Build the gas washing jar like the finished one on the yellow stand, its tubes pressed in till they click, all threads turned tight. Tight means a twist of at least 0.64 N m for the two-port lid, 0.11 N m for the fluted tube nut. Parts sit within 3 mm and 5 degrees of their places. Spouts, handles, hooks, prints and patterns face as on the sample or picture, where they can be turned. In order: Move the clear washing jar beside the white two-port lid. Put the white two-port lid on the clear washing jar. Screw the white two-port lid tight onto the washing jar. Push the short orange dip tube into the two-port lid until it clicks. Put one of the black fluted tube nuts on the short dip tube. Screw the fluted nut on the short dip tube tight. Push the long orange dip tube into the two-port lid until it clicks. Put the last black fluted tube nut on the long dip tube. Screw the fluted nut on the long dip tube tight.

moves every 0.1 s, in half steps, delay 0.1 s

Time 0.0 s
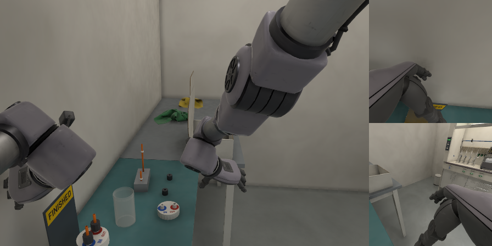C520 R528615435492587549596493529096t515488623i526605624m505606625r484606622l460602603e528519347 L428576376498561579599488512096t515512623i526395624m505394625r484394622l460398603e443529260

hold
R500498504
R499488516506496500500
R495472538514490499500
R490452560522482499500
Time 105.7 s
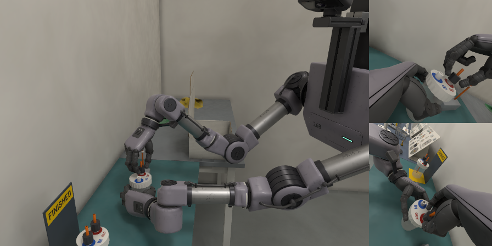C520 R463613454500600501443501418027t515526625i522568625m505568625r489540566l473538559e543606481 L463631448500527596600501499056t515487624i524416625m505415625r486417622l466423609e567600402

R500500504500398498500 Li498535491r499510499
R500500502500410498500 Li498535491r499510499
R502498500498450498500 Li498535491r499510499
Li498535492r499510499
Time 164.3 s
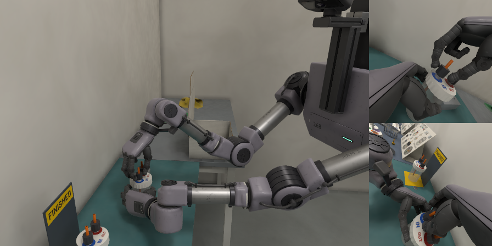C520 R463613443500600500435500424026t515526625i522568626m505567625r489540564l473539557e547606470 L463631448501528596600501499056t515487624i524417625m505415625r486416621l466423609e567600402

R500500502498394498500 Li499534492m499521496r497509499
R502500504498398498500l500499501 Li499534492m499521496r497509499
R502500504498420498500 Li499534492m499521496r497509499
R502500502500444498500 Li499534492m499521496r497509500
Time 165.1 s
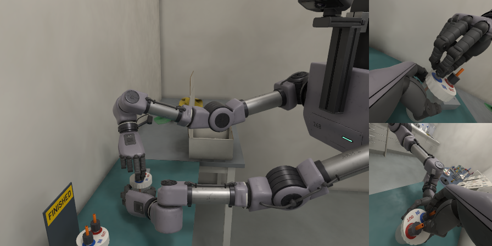C520 R462613444501600500536500407027t515526625i522568626m505568625r489540566l473537560e529575477 L463631448501528596600501499056t515487624i524417625m505415625r486416621l466423609e567600403

Li499534492m499521496r497509499
Li499534492m499521496r497509499
Li499534492m499521496r497509500
Rt500503499i500495499m500498500 Li499534492m499521495r497509500
Rt500506499i499493499m500495500 Li499534492m499521495r497509499
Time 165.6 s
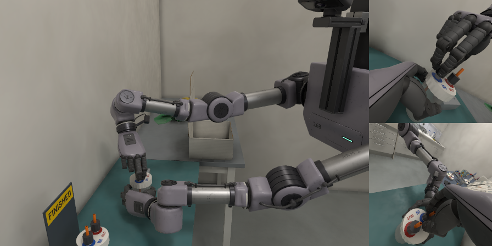C520 R462613444501600500542500409027t515526625i522568626m505568625r489540566l473537560e527566476 L463631448501528596600501499056t515487624i524416625m505415625r486416621l466423609e567600402

R502502500500502500500t500505500 Li499534492m499521495r497509499
R502502500500504500500i500501500m500495500 Li499534492m499521496r497509499
R502502500500508500500t500498500i500501500m500495500 Li499534492m499521496r497509499
R502502502500518500500t500501500i500499500m500499500 Li499534492m499521496r497509499
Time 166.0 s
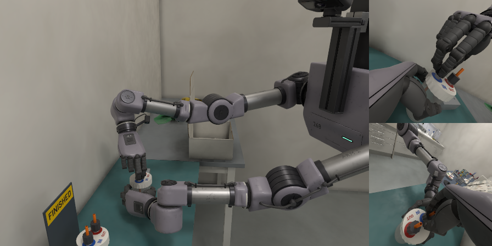C520 R462613444501600500541500409018t515530625i522564625m505563625r489540566l473537560e528568476 L463631448501528596600501499056t515487624i524416625m505415625r486416621l466423609e567600402

R502502500502534500500t501507498i500495499m500498499r500500499l500500499 Li499534492m499521495r497509499
R502502500500556500500t501512497i499493498m500496497r500500497l500500497 Li499534492m499521495r497509500
R502502500500572500500t502515496i499492498m500493497 Li499534492m499521495r497509500
R504502500500584500500t502513496m500495498r500500497l500500497 Li499534492m499521496r497509499
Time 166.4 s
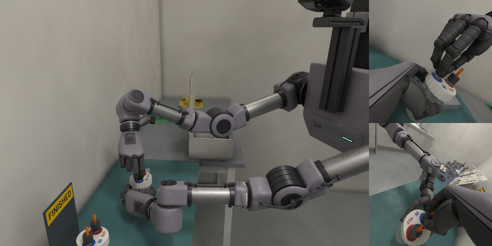C520 R462613444500600501517500401016t515531624i522563625m505562625r489540565l473537558e531584477 L463631448501528596600501499056t515487624i524416625m505415625r486416621l466423609e567600402

R502500498500596500500t502514496i499492498m500494498r500500497l500500498 Lt507442473i499534492m499522496r497509499
R502502498500606500500t502515495i499491497m500493497l500500498 Li499534492m499521496r497509499
R502502498500608500500r500500497l500500498 Li499534492m499522495r497509499
R502502498500610500500l500501498 Li499534492m499522495r497509499
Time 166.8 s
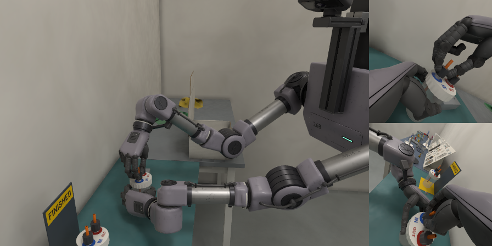C520 R463613444501600500451501413015t514532624i522563625m505561625r489540561l473537555e542602475 L463631448501528596600501499056t515486624i524416625m505415625r486416621l466423609e567600402

R502500498500608500500r500501497l500501498 Li499534492m499522495r497509499
R502500498502606500500 Li499534492m499522495r497509500
R500500498502610500500 Li499534492m499522495r497509500
R500500498502608500500t503515495r500501498l500501499 Li499534492m499522495r497509499
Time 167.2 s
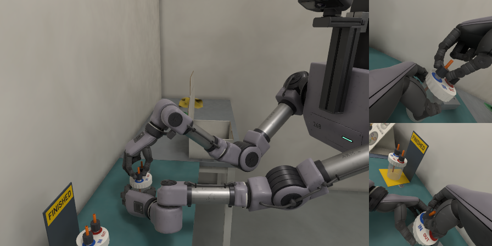C520 R463613443501600498403501475015t514532624i522562625m505561625r488541558l473538553e553607461 L463631448501528596600501499056t515486624i524416625m505415625r486416621l466423609e567600402

R500500498504606500500 Li499534492m499522495r497509499
R500500498504606500500 Li499534492m499522495r497509499
R500500498502608500500m500494498r500501500l500501499 Li499534492m499522495r497509499
R500500500502584502500 Li499534492m499521495r497509499
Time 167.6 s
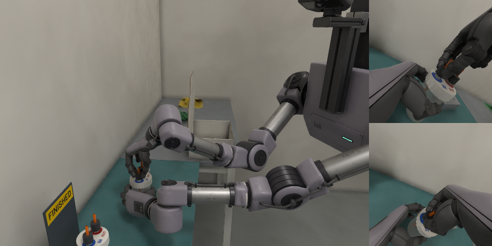C520 R463613443500600499414501551015t514532624i522562625m505561625r488542556l472539552e554600452 L463631448501528596600501499056t515486624i524416625m505415625r486416621l466423609e567600402

R500500500502544502500 Li499534492m499522495r497509499
R502500500500512500500 Li499534492m499521496r497509500
Li499534492m499521496r497509500
Li499534492m499521495r497509499
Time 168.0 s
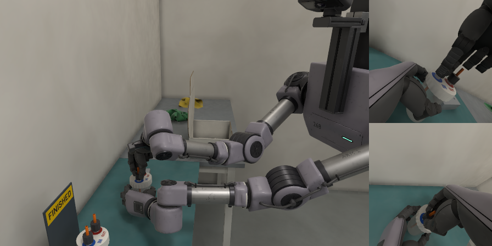C520 R463613443499600500440499580015t514532624i522562625m505561625r488543556l472540551e550593450 L463631448501528596600501499056t516486624i524416625m505415625r486416621l466423609e567600402

Rt501508498i500496499m500497499 Li499534492m499522495r497509499
R500500500500496500500t499500500i500499500m500499500 Li499534492m499522495r497509499
R500500500500482500500t500499500i500501500m500501500 Li499534492m499521495r497509499
R502502500500458500500 Li499534492m499521495r497509499
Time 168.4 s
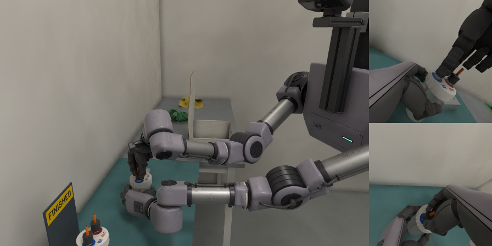C520 R462613443499600500438500578017t514530624i522563625m505562625r488543556l472540551e550593450 L463631448501528596600501499056t516486624i524416625m505415625r486416621l466423609e567600402

R504502500500432498500t501500500i500501500m500501500 Li499534492m499521496r497509499
R504502500500412498500i500502500m500502500 Li499534492m499521496r497509500
R502502502498400500500t500498500i500503500m500503500 Li499534492m499521496r497509500
R502502502500396500500m500503500 Li499534492m499521495r497509499
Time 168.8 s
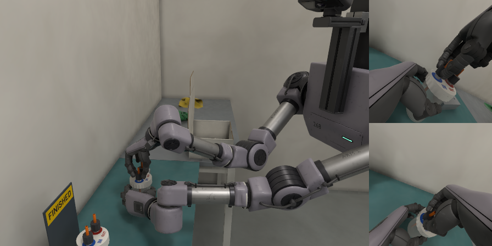C520 R463613443500600499407501536020t515529624i522565625m505564625r488543556l472540551e554601452 L463631448501528596600501499056t516487624i524416625m505415625r486416622l466423609e567600402

R502500502500396500500 Li499534492m499521495r497509499
R500500500500396500500m500502500r500499503l500499503 Li499534492m499521495r497509499
R502500502498396500500r500498506l500499504 Li499534492m499521496r497509499
R502500502498396500500t500499500r500497507l500499504 Li499534492m499521496r497509499
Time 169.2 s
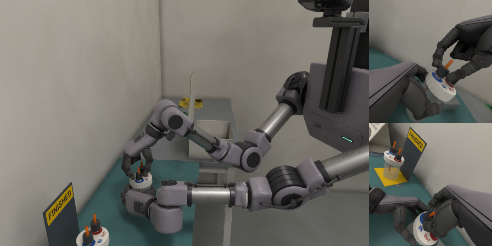C520 R463613443500600500407500462024t514527624i522567625m505567625r488542558l472539553e553607461 L463631448501528596600501499056t516487624i524417625m505415625r486416621l466423609e567600402

R502500502500394500500r500498506l500499504 Li499534492m499521496r497509499
R500500502500396498500l500499504 Li499534492m499521495r497509500
R500500502500396498500t501499500r500500502 Li499534492m499521495r497509500
R500500504498394498500l500499502 Li499534492m499521496r497509499
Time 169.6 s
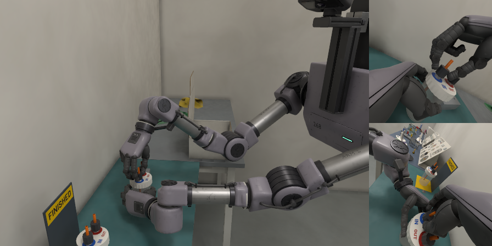C520 R463613443500600501460501408025t514527624i522567625m505567625r489540565l473538558e542602474 L463631448501528596600501499056t516487624i524416625m505415625r486416622l466423609e567600402

R502500502498410498500r500500501 Li499534492m499521496r497509499
R502500502500432498500 Lt506442473i499534492m499521496r497509499
R502502502500450498500t499499500 Li499534492m499521496r497509499
R502502502500456498500 Li499534492m499521496r497509499
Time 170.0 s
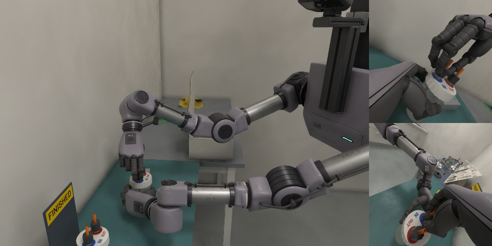C520 R462613443500600500518500402025t516526624i522567625m505567625r489540566l473537559e532586478 L463631448501528596600501499056t516487624i524417625m505415625r486417621l466423609e567600403

R500500502500460498500 Li499534492m499521495r497509499
R502498500500470500500 Li499534492m499521495r497509500
Li499534492m499521495r497509500
Li499534492m499521496r497509500
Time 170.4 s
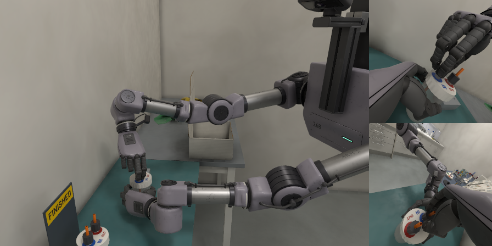C520 R462613444500600500541500409026t515526624i522567625m505567625r489540566l473537559e528568476 L463631448501528596600501499056t516487624i524417625m505415625r486417621l466423609e567600402

Li499534492m499521496r497509499
Ri500499500m500499500 Li499534492m499521496r497509499
Rt500503500i500496500m500496500 Li499534492m499521495r497509499
Rt500504500i500495500m500495500 Li499534492m499521495r497509499
R502502500500502500500t500504500i500495500m500495500 Li499534492m499521496r497509499
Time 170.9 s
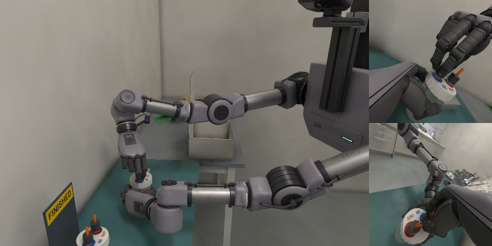C520 R462613444500600500541500409022t515528624i522565625m505565625r489540566l473537559e528568476 L463631448501528596600501499056t516487624i524416625m505415625r486416621l466423609e567600402

R502502500500504500500t500504500i500499500m500495500 Li499534492m499521496r497509499
R502502502500512500500t500499500m500497500 Li499534492m499521496r497509499
R500502502500524500500t501505499i500496499m500498499 Li499534492m499521495r497509499
R502502500500544498500t501511497i499492498m500495497r500500497l500500498 Li499534492m499521495r497509499
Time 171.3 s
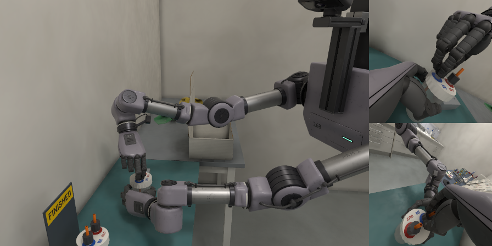C520 R462613444500600500538500407018t515529624i522564626m505562626r489540566l473537559e528573476 L463631448501528596600501499056t516487624i524416625m505415625r486416621l466423609e567600402

R502502500500566498500t502516495i499490497m500492496 Li499534492m499521495r497509500
R504502500500580500500r500500497l500500497 Li499534492m499521496r497509500
R504502500500592500500t502516495i499490497m500492497r500500497 Li499534492m499521496r497509499
R502502500500602500500l500500498 Li499534492m499521496r497509499
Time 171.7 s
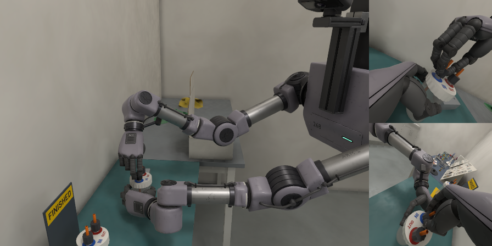C520 R463613444501600500495500400015t515532624i522562625m505561625r489540563l473537557e535592478 L463631448501528596600501499056t516487624i524416625m505415625r486416622l466423609e567600402

R502500498500606500500r500500497l500500498 Li499534492m499521495r497509499
R502500498500608500500r500501497l500500498 Li499534492m499521495r497509499
R502502498500608500500 Li499534492m499521495r497509499
R500502498502608500500r500501498l500501498 Li499534492m499521496r497509499
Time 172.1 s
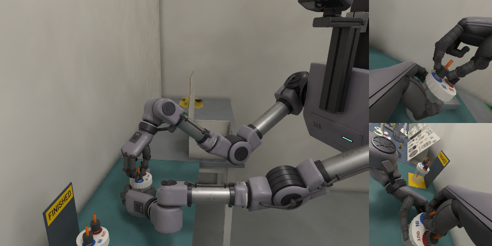C520 R463613443501600499427500432015t514531624i522562625m505561625r489540559l473537554e547606470 L463631448501528596600501499056t515486624i524416625m505415625r486416621l466423609e567600402

R500502498502608500500 Li499534492m499521496r497509500
R502500498502608500500 Li499534492m499521496r497509500
R502502498502606500500t503516495r500501499l500501499 Li499534492m499522495r497509499
R500502498502608498500 Li499534492m499521495r497509499
